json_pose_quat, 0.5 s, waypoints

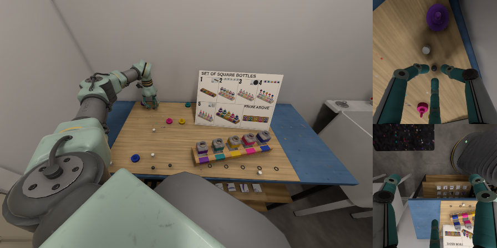R 334 -419 279, 0 0 -100, 0 100 0, 142, tips 0 -82 147, 71 41 147, -71 41 147. L 524 580 44, 0 0 -100, 86 51 0, 27, tips 0 22 147, 19 -11 146, -19 -11 146. Base. Head 32 47. Camera 92 43 562, 57 37 -73, 54 -84 0
{"right": {"position": [0.334, -0.419, 0.279], "rotation": [0.001, -0.001, -1.000, 0.000], "gripper": 0.142, "thumb": [0.000, -0.082, 0.147], "index": [0.071, 0.041, 0.147], "middle": [-0.071, 0.041, 0.147]}, "left": {"position": [0.524, 0.580, 0.044], "rotation": [0.000, 0.492, 0.870, 0.001], "gripper": 0.027, "thumb": [0.000, 0.022, 0.147], "index": [0.019, -0.011, 0.146], "middle": [-0.019, -0.011, 0.146]}, "base": [0.000, 0.000, 0.000], "head": [0.565, 0.820]}

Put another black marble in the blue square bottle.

{"right": {"rotation": [0.001, -0.001, -1.000, -0.001]}, "left": {"position": [0.522, 0.580, 0.025], "thumb": [0.000, 0.021, 0.147]}}
